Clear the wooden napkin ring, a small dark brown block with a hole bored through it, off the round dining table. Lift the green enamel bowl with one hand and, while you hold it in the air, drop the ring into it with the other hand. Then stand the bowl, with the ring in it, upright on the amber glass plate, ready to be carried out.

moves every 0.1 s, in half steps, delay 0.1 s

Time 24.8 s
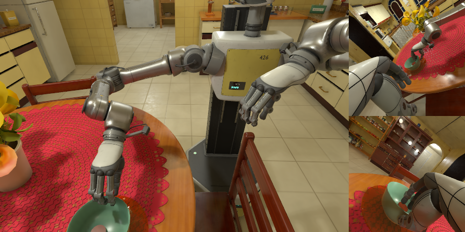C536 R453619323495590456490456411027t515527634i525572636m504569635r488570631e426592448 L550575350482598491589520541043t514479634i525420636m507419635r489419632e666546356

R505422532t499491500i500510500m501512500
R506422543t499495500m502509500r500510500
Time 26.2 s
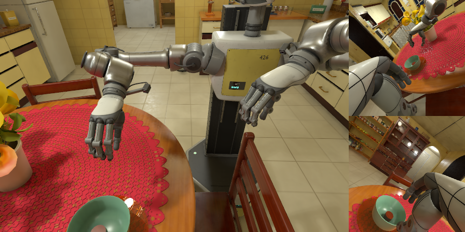C536 R455592339495590456490456411050t513518634i525584636m507584635r488584631e424573461 L550575350482598491589520541043t514479634i525420636m507419635r489419632e666547356

hold
hold
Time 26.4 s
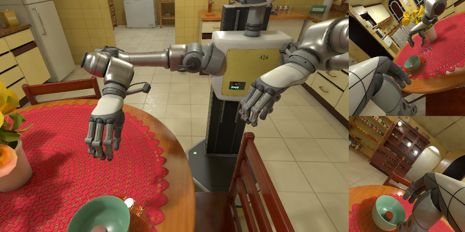C536 R455592339495590456490456411050t513518634i525584636m507584635r488584631e424573461 L550575350482598491589520541043t514479634i525420636m507419635r489419632e666547356

hold
hold
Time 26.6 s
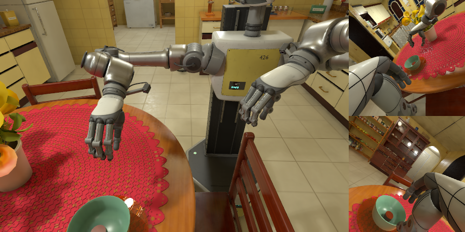C536 R455592339495590456490456411050t513518634i525584636m507584635r488584631e424574461 L550575350482598491589520541043t514479634i525420636m507419635r489419632e666546356

done
